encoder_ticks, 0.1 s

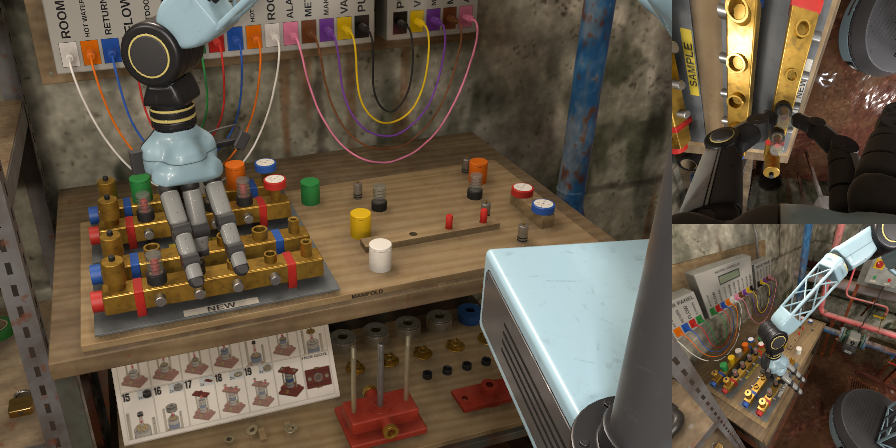R joints -22 58 37 87 -39 51 -130, 582 532 116, -4 -2 -100, -93 -37 5, 17, tips 0 -20 177, 30 125 156, 0 20 176, -30 126 156. Torso joints 590. Camera -328 396 630, 88 -7 -48, -9 -100 -2
1799,2706,2466,3034,1603,2633,572,17,0,-20,177,30,125,156,0,20,176,-30,126,156,590

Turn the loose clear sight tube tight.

1775,2686,2415,3043,1672,2602,799,2,0,-8,173,30,128,154,0,5,171,-30,126,156,590
